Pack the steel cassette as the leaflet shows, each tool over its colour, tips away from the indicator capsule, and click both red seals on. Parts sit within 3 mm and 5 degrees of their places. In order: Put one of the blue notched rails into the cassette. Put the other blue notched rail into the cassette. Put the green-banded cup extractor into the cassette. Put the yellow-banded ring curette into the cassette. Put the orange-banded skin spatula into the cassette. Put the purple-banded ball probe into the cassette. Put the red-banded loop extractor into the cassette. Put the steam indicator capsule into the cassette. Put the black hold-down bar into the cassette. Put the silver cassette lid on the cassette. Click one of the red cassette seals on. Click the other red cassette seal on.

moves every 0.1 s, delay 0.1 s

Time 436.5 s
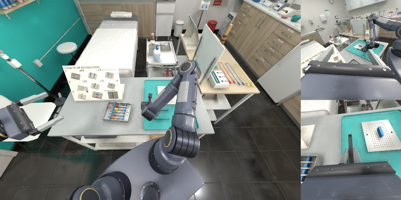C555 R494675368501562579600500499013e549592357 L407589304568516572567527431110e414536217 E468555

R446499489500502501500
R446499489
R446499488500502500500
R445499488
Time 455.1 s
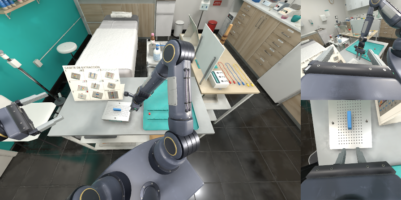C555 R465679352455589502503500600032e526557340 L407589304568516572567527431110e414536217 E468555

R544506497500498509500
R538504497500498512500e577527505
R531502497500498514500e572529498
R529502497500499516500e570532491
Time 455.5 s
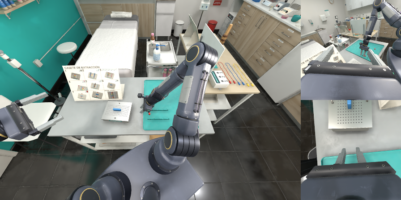C555 R483681351448585500500501600032e551563342 L407588304568516572567527431110e414536217 E468555

R532502498500499518500e570535483
R533501498501499518500e564534477
R529500498501499515500e549527477
R521500498500499512500e532519483
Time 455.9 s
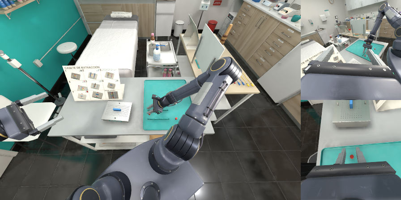C555 R495682350429571499498500600032e579576336 L406589304568516572567527431110e413536217 E468555

R513501498500499507500
R506500498500500503500
R502500499500500501500
hold
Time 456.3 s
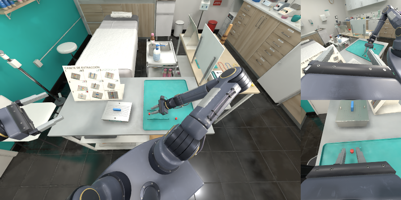C555 R501682350422562498498500600032e588582331 L406589304568516572567527431110e413536217 E468555

hold
hold
R495503499
R489509499
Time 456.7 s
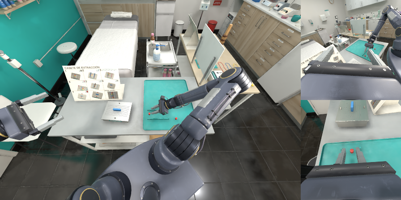C555 R501683350422562498497500600032e588582331 L406589304568516572567527431110e413536217 E468555

R486515499
R486518499
R491519499500501500500
R496517499
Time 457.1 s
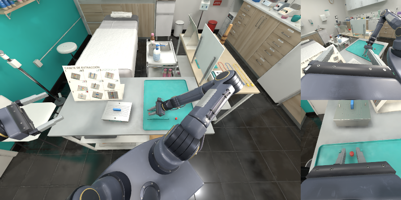C555 R496689350421562498497500600032e587589335 L406589304568516572567527431110e413536217 E468555

R499513499
R500507499500500500500
hold
hold
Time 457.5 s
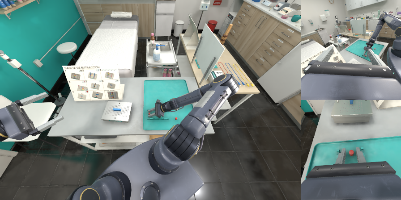C555 R495694350421562498498500600032e588596337 L406589304568516572567527431110e413536217 E468555

R500500499500500500468
hold
hold
hold
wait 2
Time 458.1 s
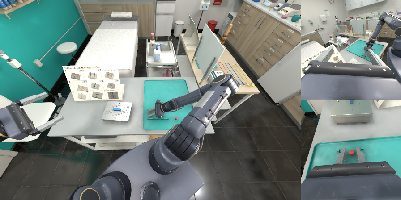C555 R495694350421562498498500600032e588596337 L406589304568516572567527431110e413536217 E468555

hold
hold
hold
hold
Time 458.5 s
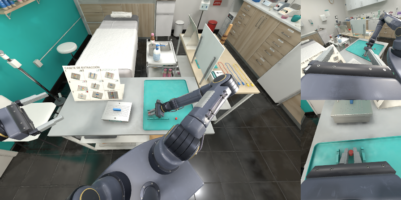C555 R495694350421562498498500600015e588596337 L406589304568516572567527431110e413536217 E468555

R500488499
R499476500
R494464502500502500500
R486459504500505500500
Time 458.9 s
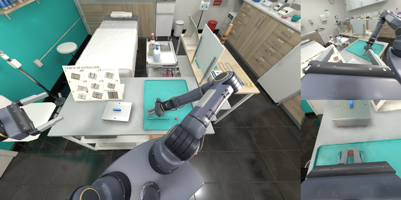C555 R495688350421562498498500600015e587591336 L406589304568516572567527431110e413536217 E468555

R473466509500511500500
R460476513501516501500
R453487515501519501500
R452493516500520501500e505574517
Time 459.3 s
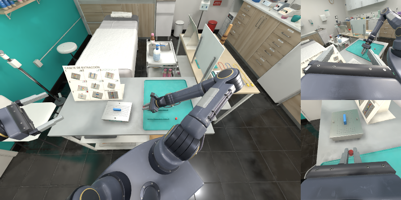C555 R482676354422562512515500599015e586586335 L406589304568516572567527431110e413536217 E468555

R453496517500520500500
R452497518501521500500
R451498518501521500500
R451499518501521501500
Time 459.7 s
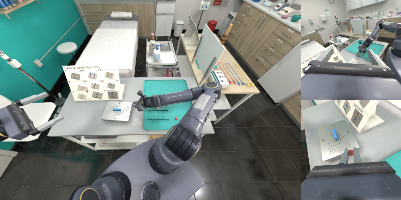C555 R463674361429562533542500591015e583615344 L406589304568516572567527431110e413536217 E468555

R452500517501521500500
R452501516501521500500
R454503515500520500500
R460507513500517500500
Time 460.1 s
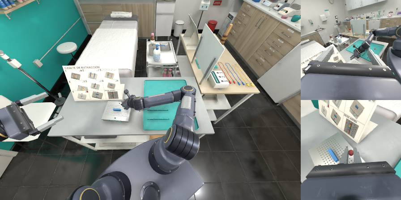C555 R443675368440562552565500576015e558635354 L407589304568516572567527431110e414536217 E468555

R473511509501512500500
R486512504501507500500
R496510501
hold
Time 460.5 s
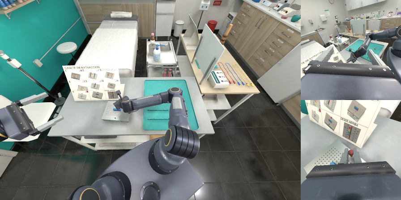C555 R434679372449562560576500565015e540641357 L407589304568516572567527431110e414536217 E468555

R500502500
hold
hold
R501499499
hold
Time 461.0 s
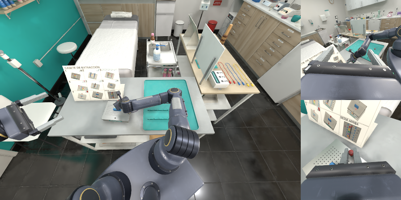C555 R433680372449562560576500565015e539642356 L407589304568516572567527431110e414536217 E468555

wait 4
R501501499
R501503500
R501505500
R501506499
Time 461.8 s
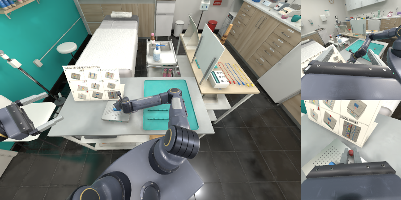C555 R434681372449562560576500565015e539642356 L407589304568516572567527431110e414536217 E468555

R501507499
R500508499e501510496
R500508499e500509496
R501508499
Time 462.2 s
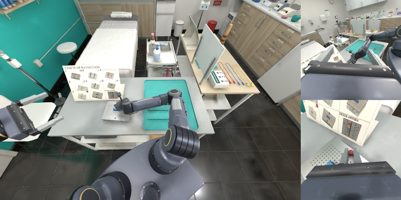C555 R434684372449562560576500565015e540645355 L407589304568516572567527431110e414536217 E468555

R501506500
R501507500
R501507500
hold
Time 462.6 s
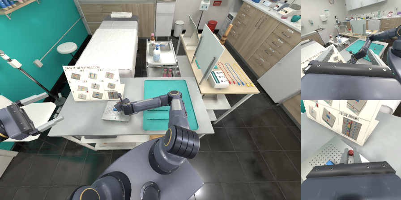C555 R433685372448560561576500565015e540647355 L407589304568516572567527431110e413536218 E468555

hold
R501503500
R501500500
R501499500
R501498500
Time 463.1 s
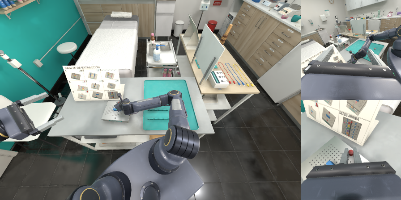C555 R434685372449561560576500565015e540646355 L407589304568516572567527431110e414536218 E468555

hold
hold
R501497500500500500510
hold
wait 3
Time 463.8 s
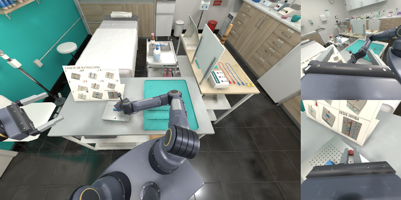C555 R434685372449562560576500565015e540646355 L407589304568516572567527431110e414536217 E468555

hold
R501495499
R501485498
R508476496500499500500
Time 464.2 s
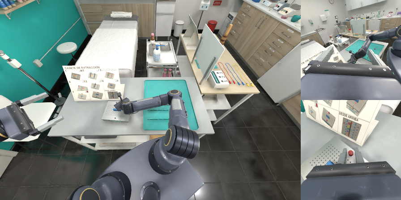C555 R434684372449562560576500565025e540645355 L407589304568516572567527431110e414536217 E468555

R521473493500497500500
R536479491500495500507
R545488488500494501500
R549497486500493500500e559493483
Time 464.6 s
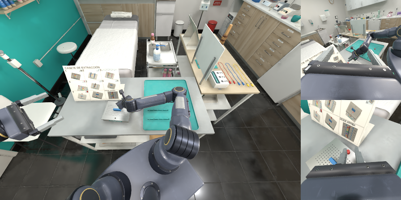C555 R442674370447562558573500568025e549638356 L407589304568516572567527431110e414536217 E468555

R552502485500492500500e564491476
R553504485500492500500e565486470
R553504485500492500500e564481464
R551503485500492500500
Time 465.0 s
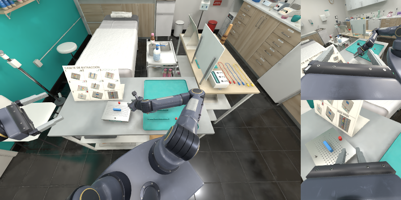C555 R462674364441562552566500575032e574634347 L407589304568516572567527431110e414536217 E468555

R552504485500492500500
R553504484500492500500
R552504484500493500500
R552504485499493500500
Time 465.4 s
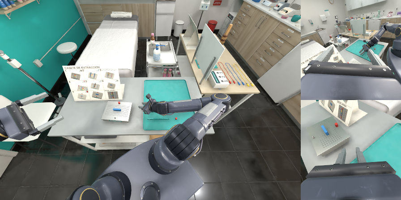C555 R483676358435561545557500582032e597622329 L406589304568516572567527431110e413536217 E468555

R553504485500492500500
R552504485500492500500
R552504484500492500500
R551503485500492500500
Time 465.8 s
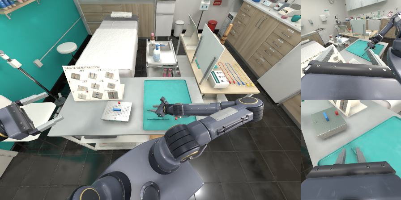C555 R505678353431562538548500588032e609602308 L406589304568516572567527431110e413536218 E468555

R551503485500492500500
R552504485500492500500
R552504484500492500500
R551504484500492501500
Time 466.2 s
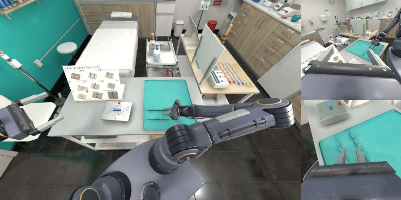C555 R526679347427562531539499592032e608585295 L406589304568516572567527431110e413536218 E468555

R551504485499492500500
R546503487499493500500
R537502489500494500500
R525502492500496500500
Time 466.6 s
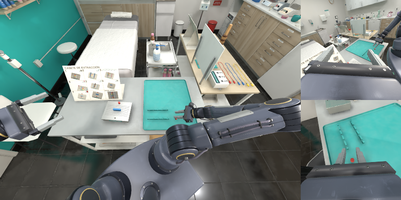C555 R547681341425562522528500596032e606578290 L406589304568516572567527431110e413536218 E468555

R515502495500497500500
R506501498
hold
hold
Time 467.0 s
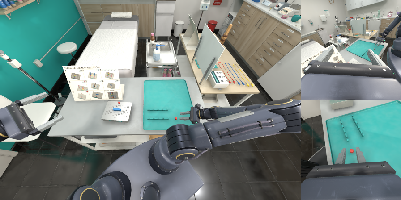C555 R555682339423561519524500597032e606578289 L406589304568516572567527431110e413536218 E468555

hold
hold
hold
R499499500
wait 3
R495503501
R490507502
R486511503
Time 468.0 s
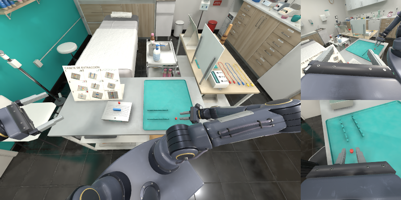C555 R554682339424562519524500597032e606578289 L406589304568516572567527431110e413536218 E468555

R487514503
R489516503
R493516502
R496515501
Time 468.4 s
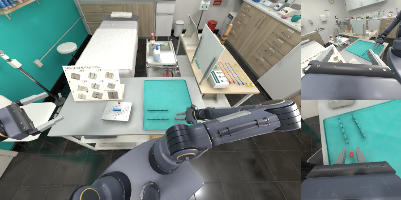C555 R549688341423561519524500597032e608584293 L406589304568516572567527431110e413536218 E468555

R498513499
R499510499
R500506500
hold
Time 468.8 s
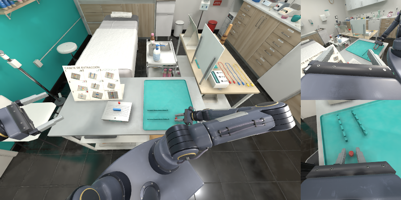C555 R547693341423561519524500597032e610590294 L406589304568516572567527431110e413536218 E468555

hold
R500499499
R500499499500500500468
hold
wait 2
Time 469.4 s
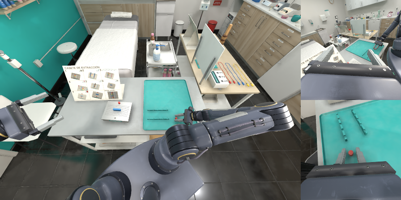C555 R548694341423561519524500597032e610590295 L406589304568516572567527431110e413536218 E468555

hold
hold
hold
hold
R499488499
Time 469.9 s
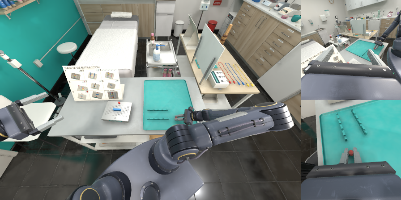C555 R548694341423561519524500597015e610590295 L406589304568516572567527431110e413536218 E468555

R498476499
R493464499
R485460499500499500500
R471466499501498500500
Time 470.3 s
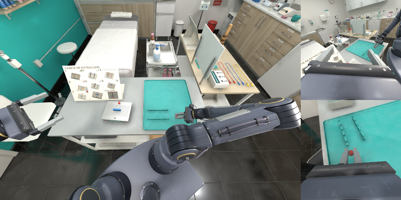C555 R546684341424562519524500597015e607582293 L406589304568516572567527431110e413536218 E468555

R457475498
R448487498500498501500e497499512
R445493498500498500500e500509519
R444498498500497500500
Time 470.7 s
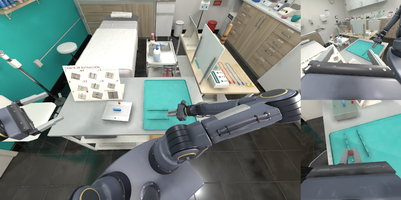C555 R528675341423562517521500598015e603574296 L406589304568516572567527431110e413536218 E468555

R443499498
R443499498500498500500
R444499498501498500500
R444499497501497500500
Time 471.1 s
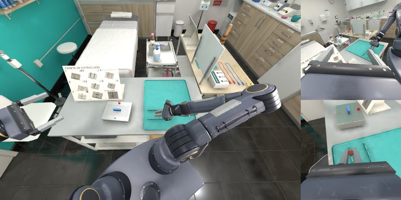C555 R505675340423562514518500598015e602582309 L406589304568516572567527431110e413536218 E468555

R444499497
R444499498500498500500
R444499498500498500500
R443499498500498500500
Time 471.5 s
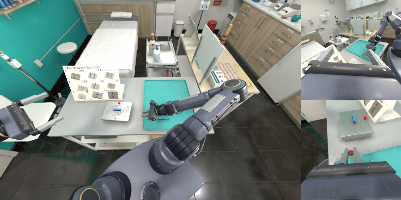C555 R482675339422562512515500599015e595596329 L406589304568516572567527431110e413536217 E468555

R443499497500498500500
R444499498500498500500
R444499498500498500500
R444499497501497501500
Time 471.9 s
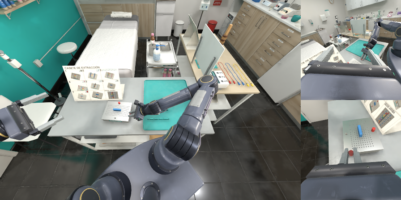C555 R458675338422562509512500599015e576607348 L407589304568516572567527431110e413536217 E468555

R445499497
R449502498500498500500
R455506498500498500500
R472510498
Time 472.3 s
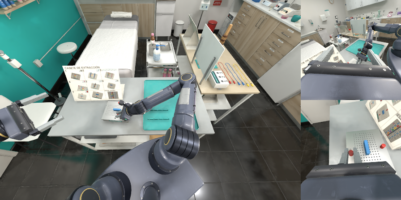C555 R436676337422562507508500600015e553613359 L407589304568516572567527431110e414536217 E468555

R485512499
R496509500
R500505500
hold
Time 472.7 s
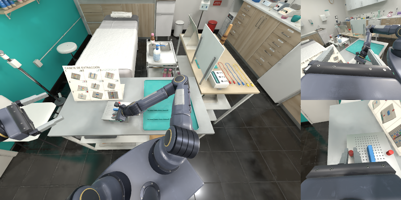C555 R430680337421561506508499600015e545619360 L407589304568516572567527431110e414536217 E468555

hold
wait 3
R502499499
hold
hold
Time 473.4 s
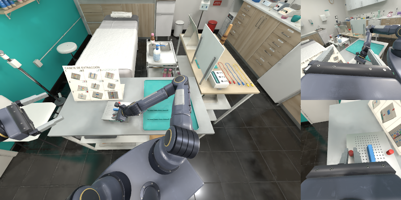C555 R430680337421562506508499600015e545619360 L407589304568516572567527431110e414536217 E468555

hold
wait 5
R500501499
R500503499
R500507499
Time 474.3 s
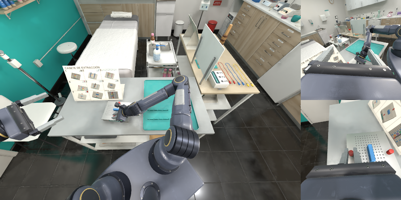C555 R430681337421562506508499600015e545619360 L407589304568516572567527431110e414536217 E468555

R500509499
R500510499
R501510499
R501507499
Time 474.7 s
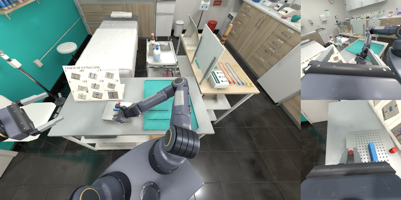C555 R430685337421561506508499600015e545623360 L407589304568516572567527431110e414536217 E468555

R501507499
R501506499499500499500
hold
hold
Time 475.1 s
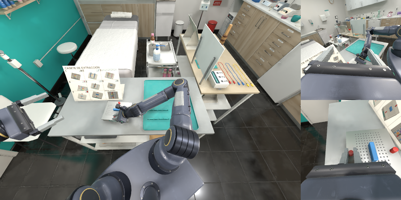C555 R430685337421560506507500600015e546625360 L407589304568516572567527431110e413536218 E468555

R501503499
R501500499
R501499499
R501498499
R501497499
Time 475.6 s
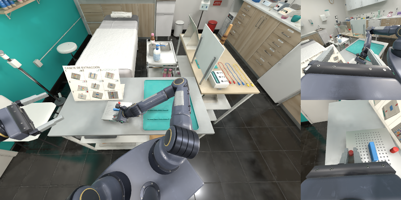C555 R430685337421561506508500600015e545624360 L407589304568516572567527431110e414536217 E468555

hold
hold
R501497499500500500510
hold
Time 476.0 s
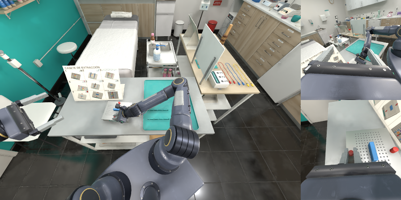C555 R430685337422562506508500600015e545623360 L407589304568516572567527431110e414536217 E468555

hold
R501498499
hold
hold
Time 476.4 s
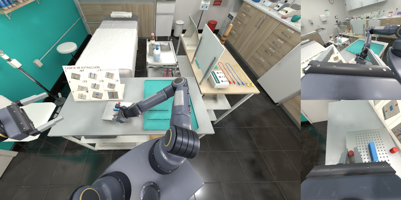C555 R430684337421562506508500600025e545623360 L407589304568516572567527431110e414536217 E468555

R501495500
R501486500
R504474499
R510465498
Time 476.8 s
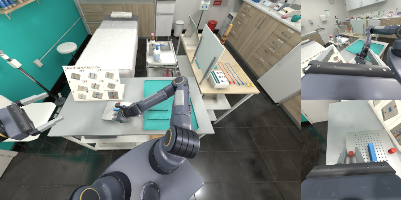C555 R430682337422562506508500600025e545620360 L407589304568516572567527431110e414536217 E468555

R519461498
R526461497
R531463497500500500535
R534464496
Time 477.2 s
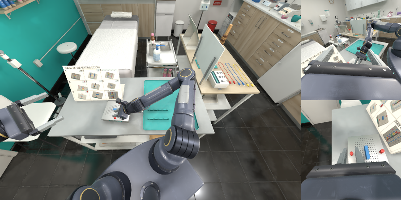C555 R437667336422562506508500600025e551603359 L407589304568516572567527431110e414536217 E468555

R532469496
R528474497
R519483498
R511490499
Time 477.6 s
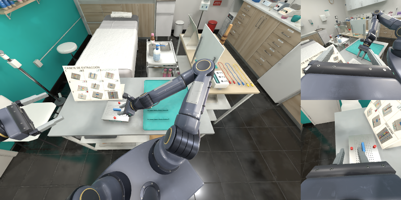C555 R449655335422562506508500600049e563584349 L407589304568516572567527431110e413536217 E468555

R504495499
R502498499
hold
hold
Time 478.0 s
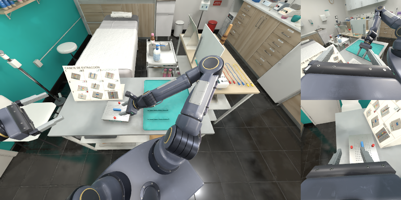C555 R452652335422562506508500600060e566578346 L407589304568516572567527431110e414536217 E468555

hold
hold
hold
hold
